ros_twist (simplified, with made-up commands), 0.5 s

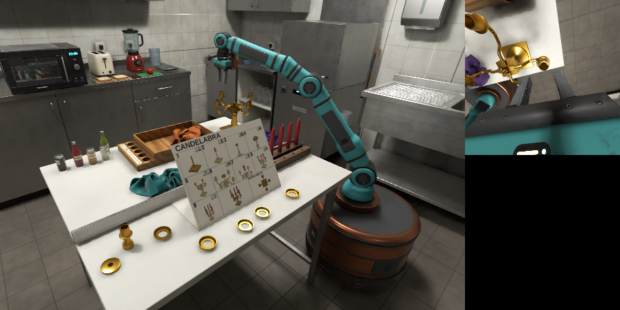R 914 236 284, 3 0 -100, 97 -25 3, 46. Base. Camera -102 1548 663, 51 -72 -47, -81 -59 2

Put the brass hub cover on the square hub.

twist: {linear: {x: 0.002, y: -0.001, z: -0.001}, angular: {x: 0.00, y: 0.00, z: 0.00}}
gripper: {position: 0.046}
cmd_vel: {linear: {x: -0.027, y: 0.007}, angular: {z: 0.000}}
